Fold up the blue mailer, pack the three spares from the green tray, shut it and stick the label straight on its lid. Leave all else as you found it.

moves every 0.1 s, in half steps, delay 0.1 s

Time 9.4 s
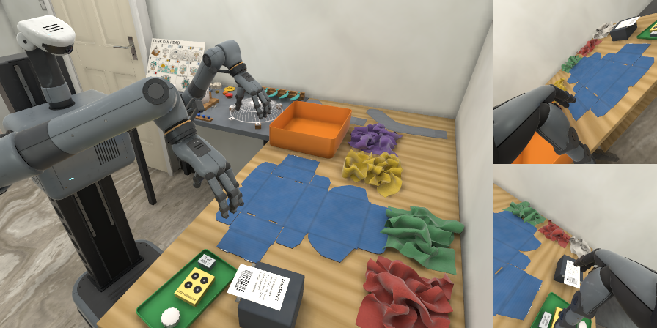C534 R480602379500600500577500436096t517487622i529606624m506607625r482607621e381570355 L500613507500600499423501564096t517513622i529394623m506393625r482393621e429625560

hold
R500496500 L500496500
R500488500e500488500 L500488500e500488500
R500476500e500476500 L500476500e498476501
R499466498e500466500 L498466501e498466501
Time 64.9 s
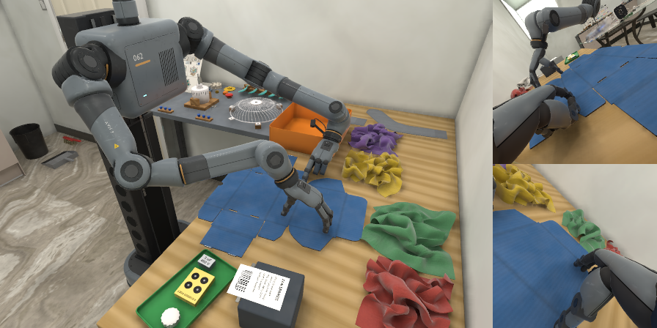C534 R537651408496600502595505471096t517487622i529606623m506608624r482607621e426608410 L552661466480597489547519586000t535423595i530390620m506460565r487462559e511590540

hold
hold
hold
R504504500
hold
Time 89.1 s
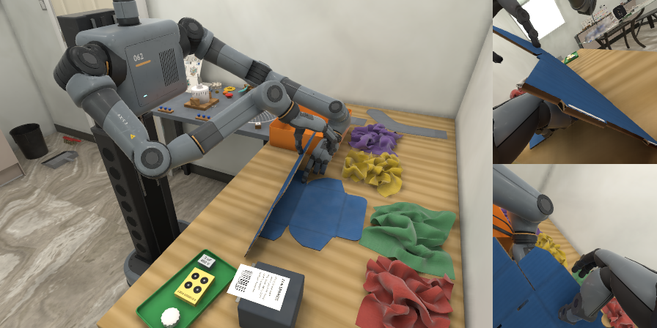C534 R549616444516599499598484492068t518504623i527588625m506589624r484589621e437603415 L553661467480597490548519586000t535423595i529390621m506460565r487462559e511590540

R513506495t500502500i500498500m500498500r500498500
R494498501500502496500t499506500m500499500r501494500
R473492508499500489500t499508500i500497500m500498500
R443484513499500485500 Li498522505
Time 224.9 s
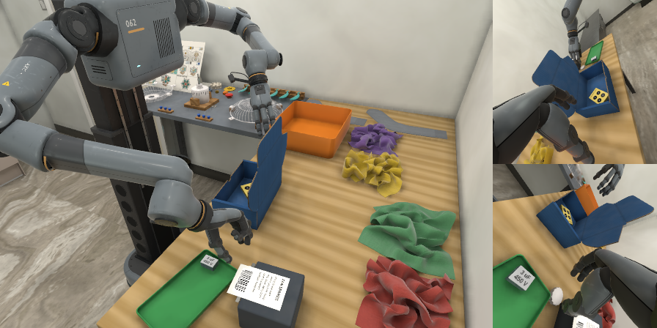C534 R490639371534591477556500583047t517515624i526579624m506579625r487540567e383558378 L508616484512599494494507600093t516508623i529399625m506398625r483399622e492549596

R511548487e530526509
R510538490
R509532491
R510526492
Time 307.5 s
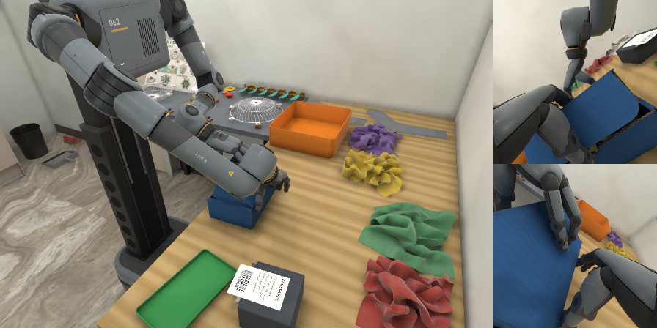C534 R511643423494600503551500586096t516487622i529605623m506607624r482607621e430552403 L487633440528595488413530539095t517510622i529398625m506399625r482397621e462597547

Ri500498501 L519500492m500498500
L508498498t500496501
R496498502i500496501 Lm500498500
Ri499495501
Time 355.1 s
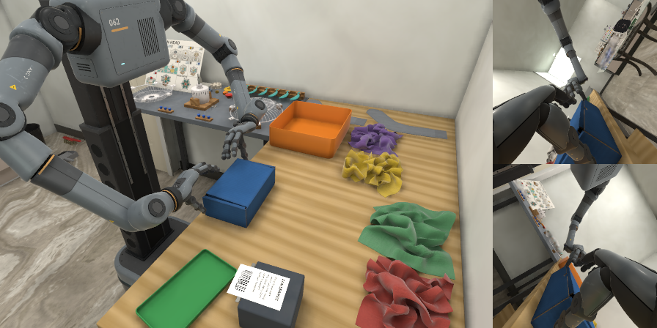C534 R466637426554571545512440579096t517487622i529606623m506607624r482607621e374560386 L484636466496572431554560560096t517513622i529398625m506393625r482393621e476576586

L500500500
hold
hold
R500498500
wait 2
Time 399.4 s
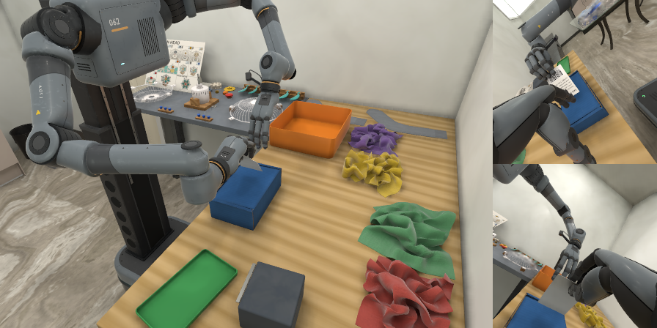C534 R493611431531567568539426555000t516543622i524556624m506558623r487556620e387584403 L506619472504599510541489590096t517513622i529394623m506393625r482393621e506521562

hold
hold
Ri500497499
hold
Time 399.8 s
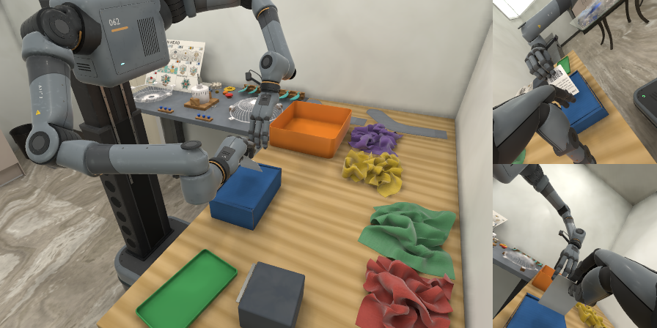C534 R493611431531567568539426555000t516543622i524556624m506558623r487556620e387584403 L506619472504599510541489590096t517513622i529394623m506393625r482393621e506521562

hold
Ri500498499
Rt501503499
hold
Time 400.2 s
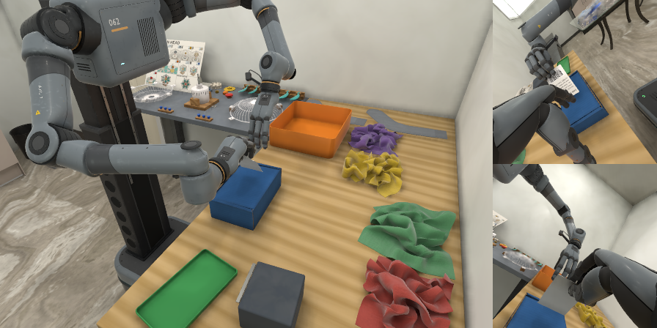C534 R493611431531567568539426555000t516543622i524556624m506558623r487556620e386584403 L506619472504599510541489590096t517513622i529394623m506393625r482393621e506521562

hold
hold
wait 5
Rm500497499
hold
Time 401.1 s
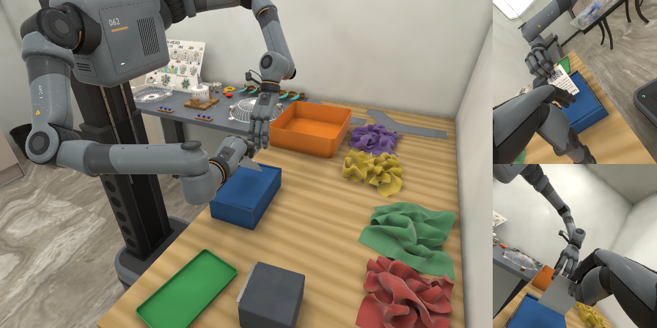C534 R493611431531567568539426555000t517543622i524556624m506558623r487556620e387584403 L506619472504599510541489590096t517513622i529394623m506393625r482393621e506521562

Rt500503499
Rm500498499
hold
hold
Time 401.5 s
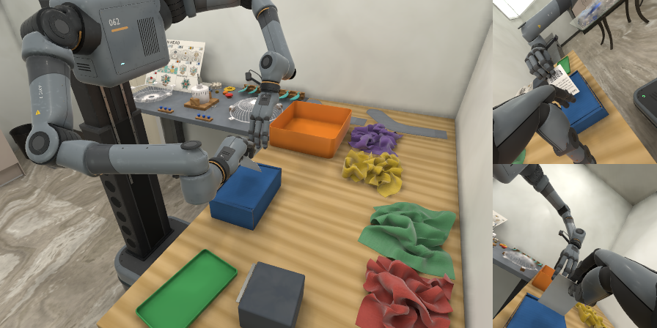C534 R493611431531567568539426555000t517543622i524556624m506557623r487556620e387584403 L506619472504599510541489590096t517513622i529394623m506393625r482393621e506521562

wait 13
R500504500501496502500
R501506497502492504500
R503506496504492503500
R503510496504492503500
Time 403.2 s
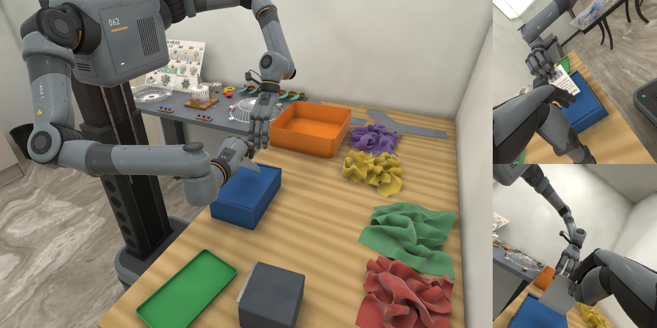C534 R493612430529567569538426556000t517543622i524556624m506557623r487556620e389583403 L506619472504599510541489590096t517513622i529394623m506393625r482393621e506521562

R501516497502494504500
R499524498
R499530498
R499532498
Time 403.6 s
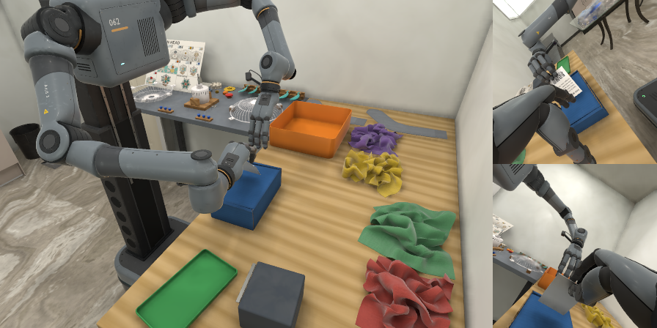C534 R493615430525566571537426556000t517543622i524556624m506557623r487556620e392583404 L506619472504599510541489590096t517513622i529394623m506393625r482393621e506521562

R498534496
R496536493
R495536491
R494534489
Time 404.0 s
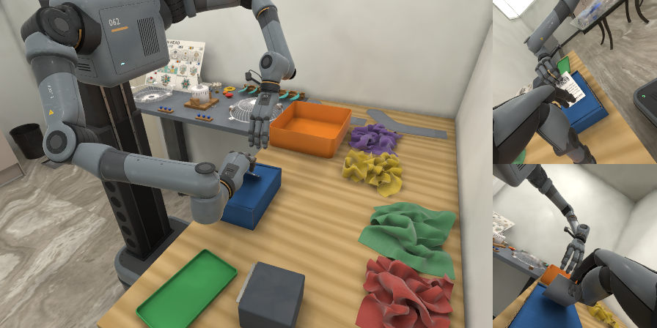C534 R493623429525566571537426556000t517543622i524556624m506557623r487556620e395584406 L506619472504599510541489590096t517513622i529394623m506393625r482393621e506521562

R494532489
R495532491
R495530491
R496524493e515494499
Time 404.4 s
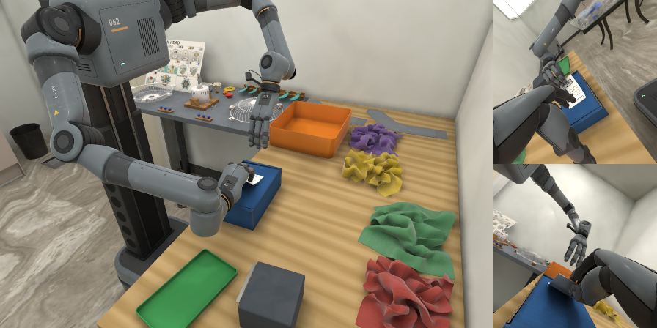C534 R491630427525566571537426556000t517543622i524556624m506557623r487556620e398585407 L506619472504599510541489590096t517513622i529394623m506393625r482393621e506521562

R497514495e509494495
hold
hold
hold
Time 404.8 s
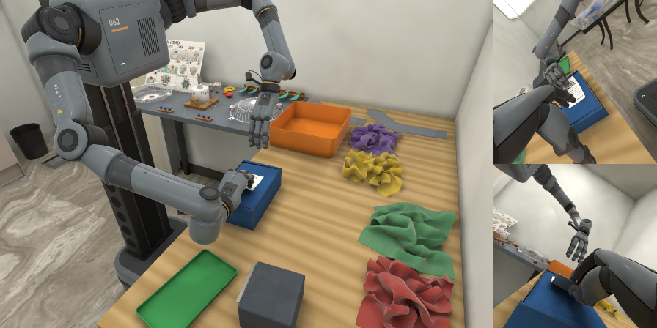C534 R491634426525566571537426556000t517543622i524556624m506557623r487556620e400584407 L506619472504599510541489590096t517513622i529394623m506393625r482393621e506521562

hold
hold
hold
hold
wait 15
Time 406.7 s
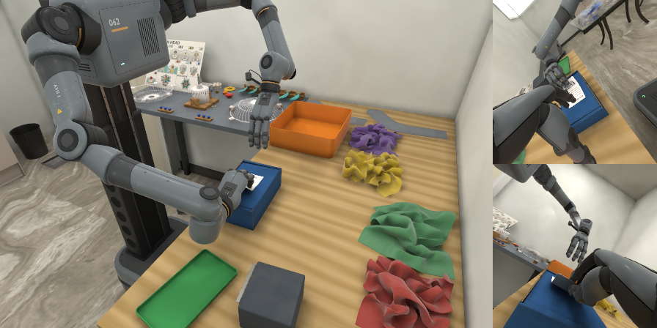C534 R491634426525566571537426556000t517543622i524556624m506557623r487556620e400584407 L506619472504599510541489590096t517513622i529394623m506393625r482393621e506521562

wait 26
L486516471
L476532443
L472538431
L473536435
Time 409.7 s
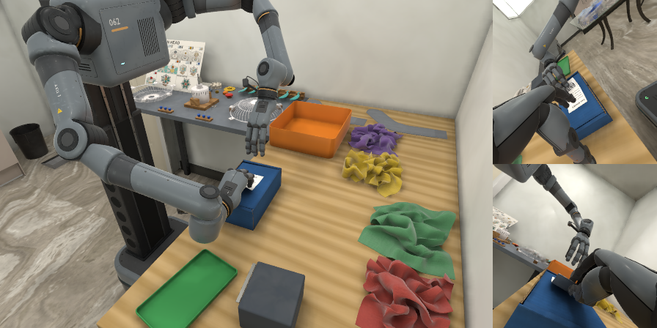C534 R491634426525566571537426556000t517543622i524556624m506557623r487556620e400584407 L503623465504599510541489590096t517513622i529394623m506393625r482393621e507523555

L477534449
L482534462
L486534471
L489532479
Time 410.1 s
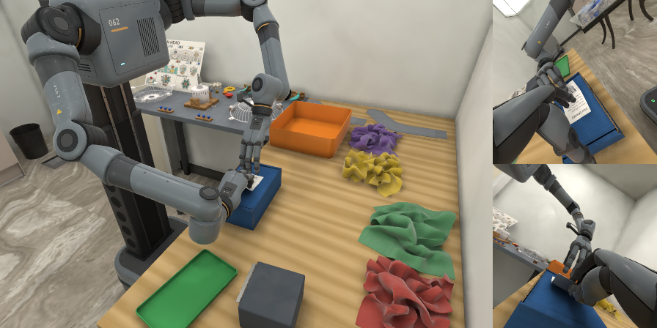C534 R491634426525566571537426556000t517543622i524556624m506557623r487556620e400584407 L498631454504599510541489590096t517513622i529394623m506393625r482393621e508529543

L493520488
hold
hold
hold
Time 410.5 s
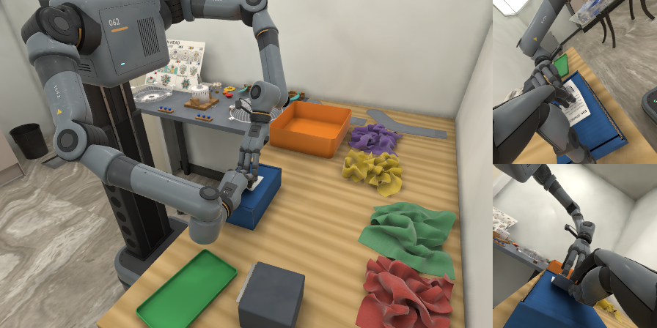C534 R491634425525566571537426556000t517543622i524556624m506557623r487556620e400584407 L497635452504599510541489590096t517513622i529394623m506393625r482393621e507532539

hold
hold
L503498501
hold
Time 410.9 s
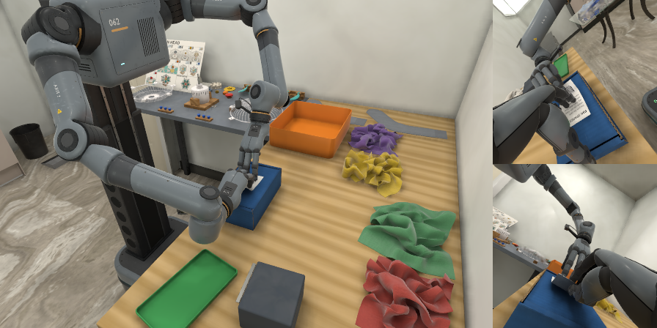C534 R491634426525566571537426556000t517543622i524556624m506557623r487556620e400584407 L497635452504599510541489590096t517513622i529394623m506393625r482393621e507532539

hold
hold
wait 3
L500500500
L500504500
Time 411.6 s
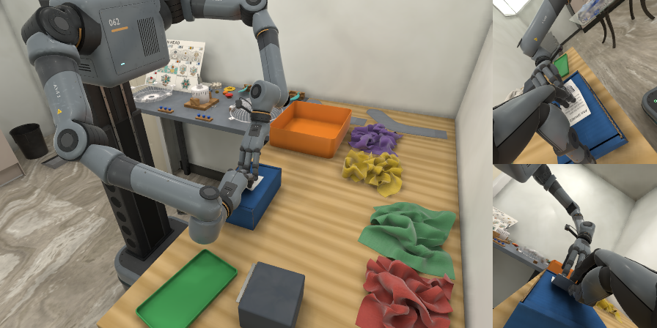C534 R491634426525566571537426556000t517543622i524556624m506557623r487556620e400584407 L497634452504599510541489590096t517513622i529394623m506393625r482393621e507532540

L500508500
L500510500
L500510500
L500510500
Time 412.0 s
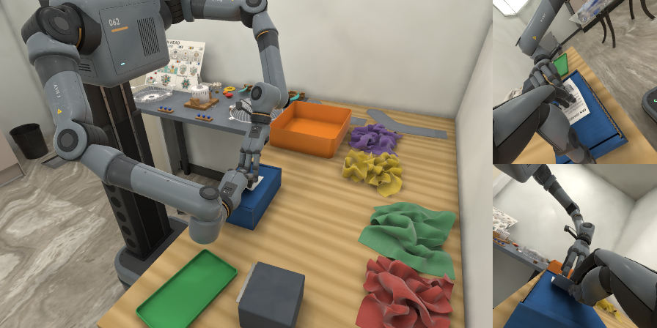C534 R491634426525566571537426556000t517543622i524556624m506557623r487556620e400584407 L497636452504599510541489590096t517513622i529394623m506393625r482393621e507533539

L501512502
L505516513495500503500
L512518526490500503500
L516518534487500505500
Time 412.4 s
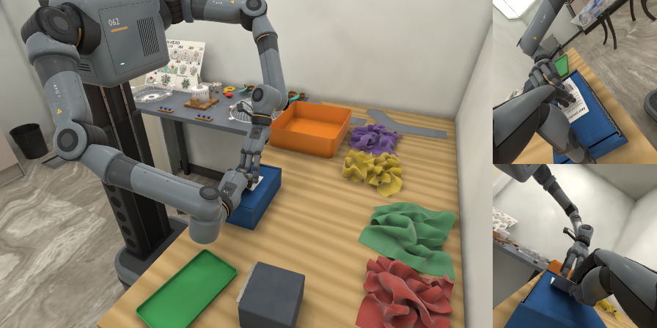C534 R491634426525566571537426556000t516542622i524556623m506557623r487556620e400584407 L498638453503600506541494591096t517513622i529394623m506390624r482393621e507536541

Rt501504499 L516518537484500509500m500504501
L515518535482502510500m500505501
L514520534481502508500m500506502
L513520532481500508500m500507502
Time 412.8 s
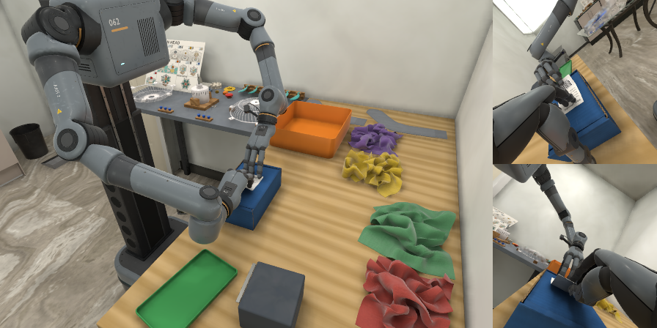C534 R491634426525566571537426556000t516542622i524556623m506557623r487556620e400584407 L500640458496600491542510590096t517513622i529394623m506389623r482393621e505547556

L514520529484500509500
L508516519493500504500m500508502
L505510509m500509502
L502508504m500511502
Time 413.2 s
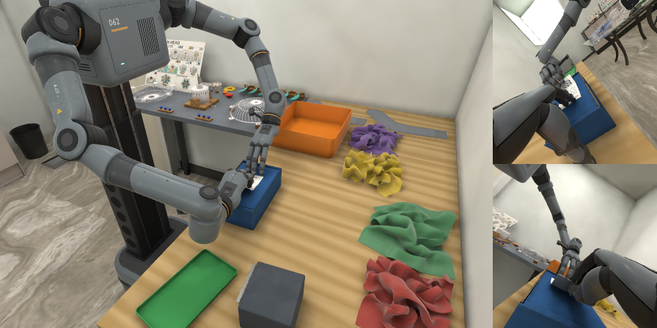C534 R491634426525566571537426556000t516542622i524556623m506557623r487556620e400584407 L502642462491598480541522589096t517513622i529394623m506388624r482393621e500556565

hold
Lm500512502
R501500502 Lm500513502
hold
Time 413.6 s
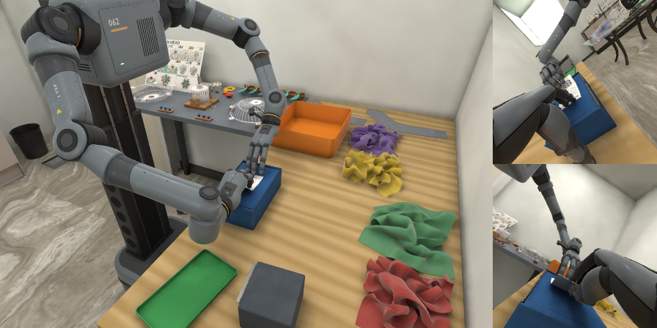C534 R491634426525566571537426556000t516542622i524556623m506557623r487556620e400584407 L502642462491598480541522588096t517513622i529394623m506389624r482393621e500556565

Lm500513502
L503512505m500514502
L503516505m500514503
L501518506m500514503
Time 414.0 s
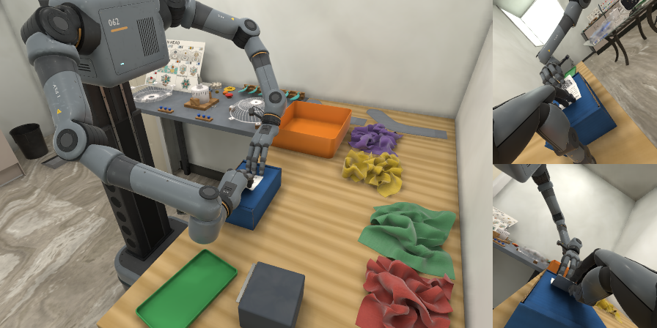C534 R491634426525566571537426556000t516542622i524556623m506557623r487556620e400584407 L502642462491597480541522588096t517513622i529394623m506391624r482393621e500556565

L501520506m500514503
Lm500515503
L503520505
Ri500498500 Lm500516503
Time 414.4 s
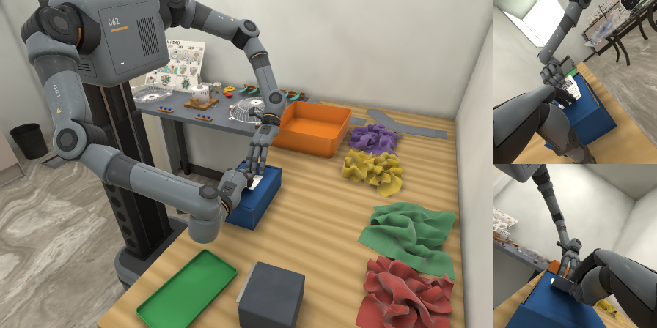C534 R491634426525566571537426556000t516542622i524556623m506557623r487556620e400584407 L502642462491597478541524588096t517513622i529394623m506391624r482393621e499557565

Rt501504499
hold
Lm500517503
Rm500497499
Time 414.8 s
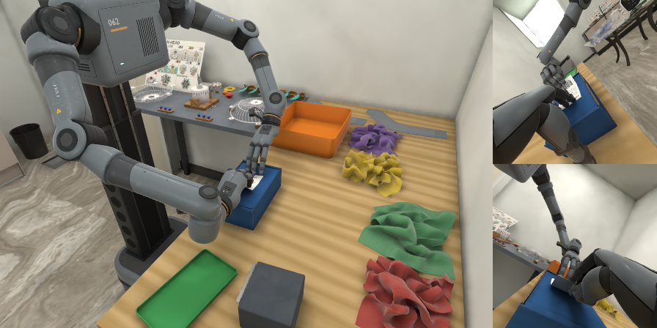C534 R491634426525566571537426556000t516542622i524556624m506557623r487556620e400584407 L502642461491597478541524588096t517513622i529394623m506391624r482393621e499558565

Ri500497499 L501522506
Lm500518503
hold
Rt501505498
hold
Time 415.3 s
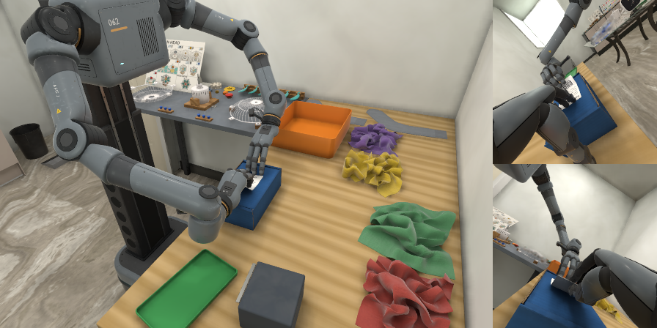C534 R490633426525566571537426556000t516542623i524555624m506557623r487556620e400584407 L502642461491597477541524588096t517513622i529394623m506391624r482393621e499558565

L504524507m500519503
hold
hold
Lm500519504
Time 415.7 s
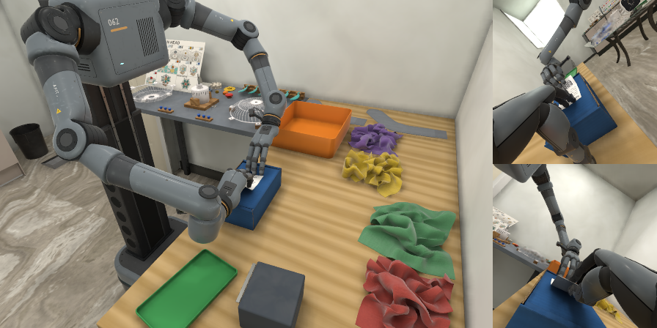C534 R490633426525566571537426556000t516542622i524555624m506557623r487556620e400584407 L502642461491597477541525588096t517513622i529394623m506391624r482393621e499558565

Lm500520504
hold
Lm500520503
hold
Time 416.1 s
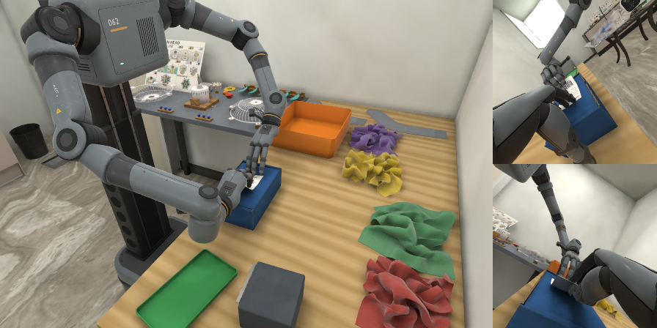C534 R490633426525566571537426556000t516542622i524555624m506557623r487556620e400584407 L502642461491597477541525588096t517513622i529394623m506392625r482393621e499558566

hold
R504498500501498502500t501502500i500499500m500499500 Lm500520502
R506496503t501500500i500499500m500499500 Lm500521502
R507494505t500499500i500501500m500501500r500501500
R506494503t500498500i500502500m500502500r500502500
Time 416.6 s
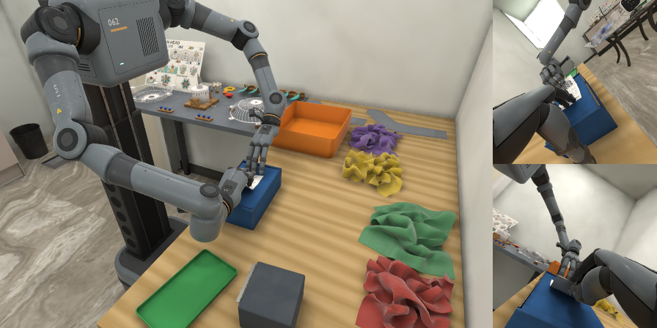C534 R491633426524566571537426556000t517541623i524555624m506557623r487557620e400584407 L502642461491597477541525588096t517513622i529394623m506392625r482393621e499558565

R506494503t500498500i500503500m500503500r500503500
R506494503498500501500t500497500i500504500m500504500r500504500
R506498503487500505500t500490500i501506500m500506500r499506500
R506500503475500509500t500487500i501506500m500505501r500505501
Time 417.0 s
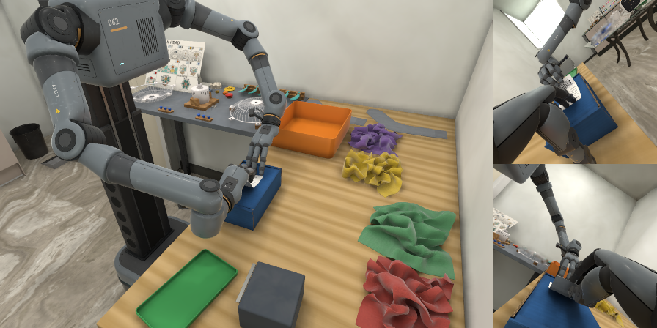C534 R491631427523567570538427557004t517539623i525559624m506560623r486560620e399584407 L502642461491597477541525588096t517513622i529394623m506393625r482393621e499558565

R506502503467498511500t500487500m500503501
R505502504466498512500t500490500m500501501
R506502506467500511500t501494501r500501500
R506504506467500511500
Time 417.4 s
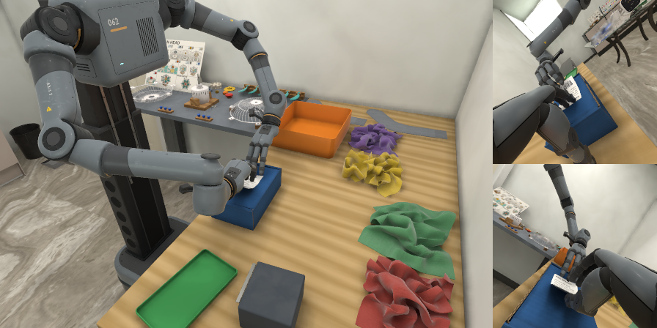C534 R492631428517584552542446573023t516525623i525564624m506565624r486564621e395582403 L502642461491597477541525588096t517513622i529394623m506393625r482393621e499558565

R505504504466500512500t501500501
R504504503466498512500t501502500
R505504504466498512500t501504500e505474477 L502524508511498499500
R505506504466498512500t501504500
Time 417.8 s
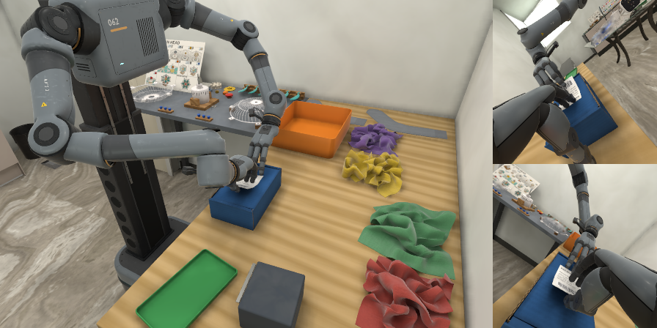C534 R492633428509595529545471584024t517524624i525564624m506565624r486565621e393578399 L502642461491597477541525588096t517513622i529394623m506393625r482393621e499558565

R503506505466498512500t501504500
R503506505466496512500t500503500 L505524509m500520501
R503508505466496512500t500503500
R505508504468498513500
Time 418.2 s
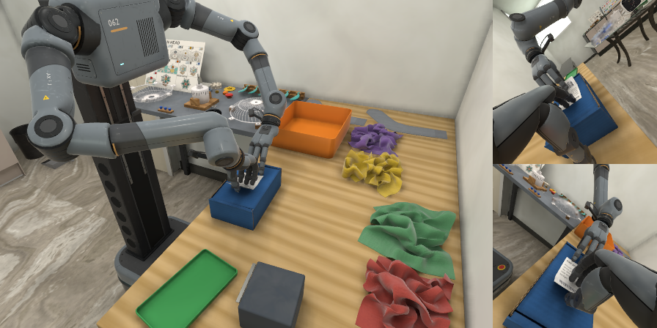C534 R492634428499600503545498589020t517528624i525564624m506565624r486565621e396573395 L502642461490597477541525588096t517513622i529394623m506393624r482393621e499559566

R504504503481498508500t501502500 Lm500520502
hold
L503524510
R502504499500500500500
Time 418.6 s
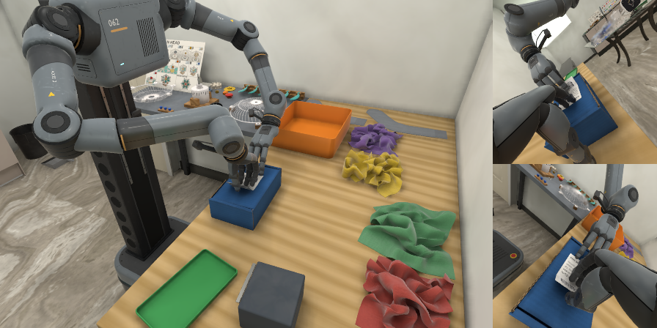C534 R492634429495599491544510589019t517529624i525564624m506565624r486565621e400571395 L502642461490597477541525588096t517513622i529394623m506393624r482393621e499558565

Lm500520503
hold
hold
hold
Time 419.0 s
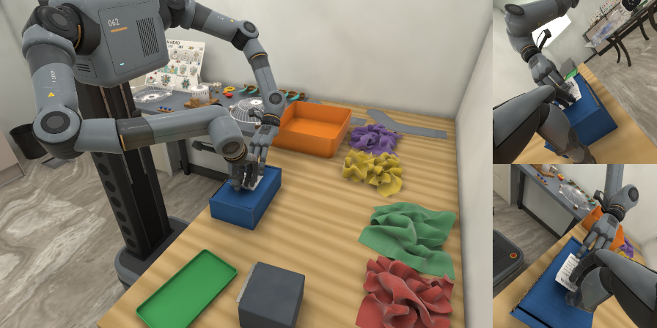C534 R492635428495599491544510589018t517529624i525564624m506565624r486565621e400571395 L502642461491597477541525588096t517513622i529394623m506392624r482393621e499559566

Lm500521503
R504504498t501500500
R502508499
R503512501
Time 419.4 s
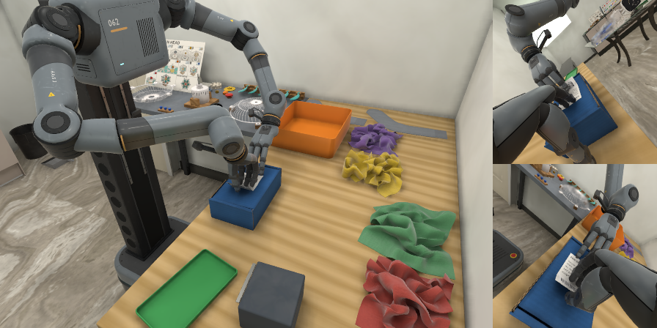C534 R492635428495599491544510589019t517529624i525564624m506565624r486565621e400571395 L502642461491597477541525588096t517513622i529394623m506392624r482393621e499559566

R503514501 Lm500521503
R504514503 Lm500521503
R504510503
R501510497t501505500
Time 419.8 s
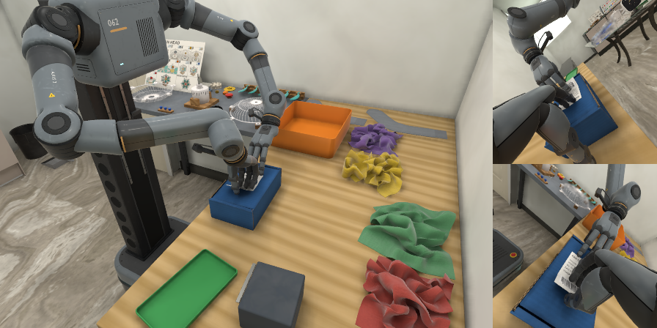C534 R491636428495599491544510589022t517525624i525564624m506564624r486565621e400572396 L502642461491597477541525588096t517513622i529394623m506393625r482393621e499559566

R498510488t500507498r500495500
R493510479t500509498i500498500m500499500
R490512474 Lm500522502
R488514470r500499500
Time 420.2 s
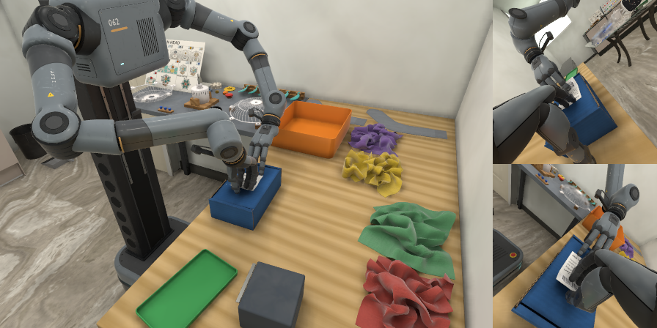C534 R491636427496600492543509590017t517533623i525565625m506568625r486562621e399572395 L502642462491597476540525588096t517513622i529394623m506391625r482393621e499559566

R485516465497502504500 L504524507
R481518458 L503524505m500524502
R482518459 L504524503
R486518462
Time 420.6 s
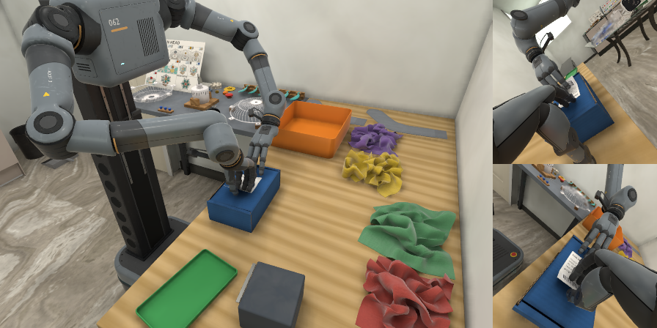C534 R489636424497600493543508590017t517535622i525567625m506570625r486564622e397571394 L502642461491597477541525588096t517513622i529394623m506391625r482393621e499559566

Lm500525502
hold
Rr500497499 L505526509m500526501
hold
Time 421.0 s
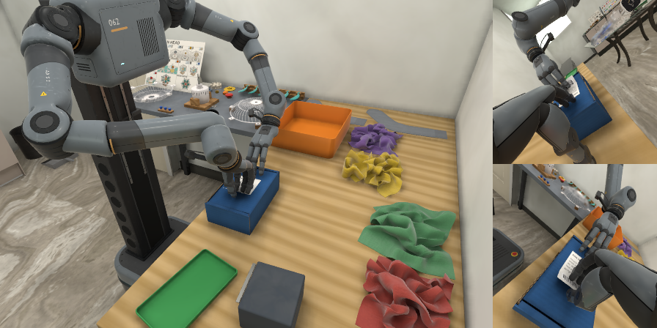C534 R488636422497600493543508590017t517535622i525567625m506570625r486564622e396571393 L502642461490597477541525588096t517513622i529394623m506391625r482393621e499559565

R494518481
Lm500527501
hold
L507526508m500528501
hold
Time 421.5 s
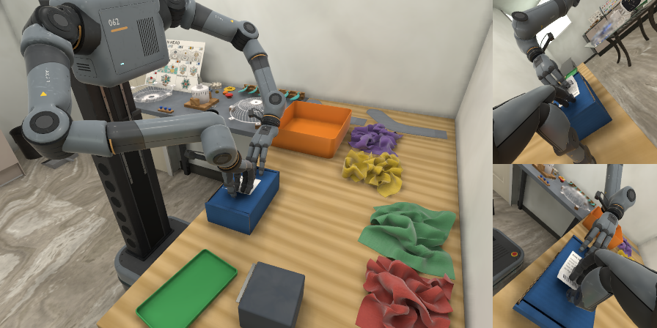C534 R488636422497600493544508590018t517535622i525567625m506570625r486565622e396571393 L502642461490597476541525588096t517513622i529394623m506391624r482393621e499559565

hold
Lm500528502
Lm500529502
hold
hold
Lm500530502
hold
hold
hold
Lm500531501
hold
hold
Lm500532501
hold
hold
hold
Lm500533501
hold
hold
hold
Lm500532501
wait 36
R495518482r500497499
R498516483t500499500i500496499m500494499r500498499
R499516485t500493501i500500499m500498499r500503499
R500514487t500491501
Rt500485502i501506500m500503500r499510500 L506528511
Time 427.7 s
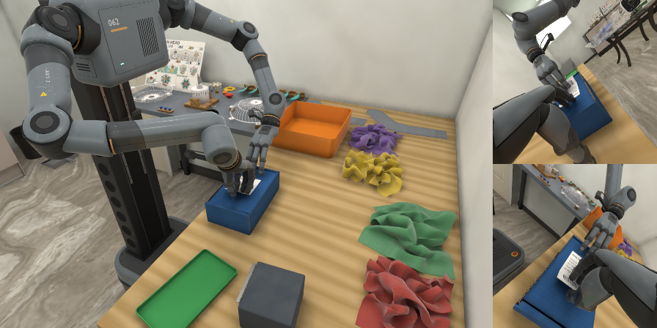C534 R488636422497600493544508590019t517534622i525568625m506571625r486565621e396571394 L502642461490597476541526587096t517513622i529394623m506393624r482393621e499559565

R501512490t500490501i500502500m500499500r500504500 Lm500531501
R503510494t500491500i501507500m500503500r499507500
R504510498t500498500i500502500m500500501r500501500
R507508501t500494500i501507500m500507501r499506500 L507528512
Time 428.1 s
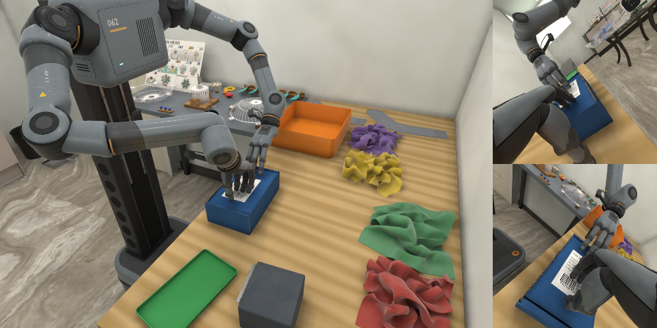C534 R488636421496600492544509589034t517521624i526572625m506573624r485572621e396571394 L501642461491597476541526587096t517513622i529394623m506394625r482393621e499559565

R508508502i501508500m500507501 Lm500529501
Ri501509500m500509501
Ri501507500m500508501 L508528514
Rm500507501 Lm500528501
